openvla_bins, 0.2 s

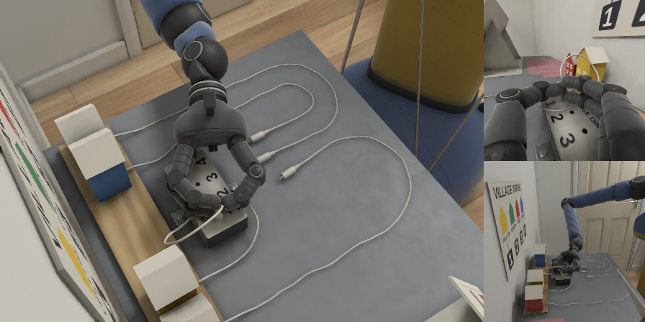R -35 71 827, 10 89 -45, -99 10 -2, 0, tips 0 -13 159, 15 4 160, -15 12 161. Camera 813, -1 -51 -86

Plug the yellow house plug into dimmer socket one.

128 129 130 128 128 128 1 128 128 128 128 128 128 128 128 128
